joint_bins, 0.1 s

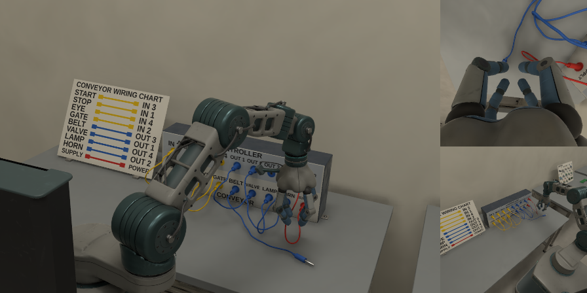R joints 100 -80 42 69 10 65 7, 485 -365 915, 2 -9 -100, 80 -59 7, 34, tips 0 -27 157, 27 0 157, 0 26 157, -27 0 157. Torso joints 566. Base. Camera -749 -604 1625, 86 33 -38, 37 -93 5

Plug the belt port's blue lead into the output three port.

131 133 130 128 117 128 154 55 128 128 128 128 128 128 128 128 128 128 128 128 128 128 128 128
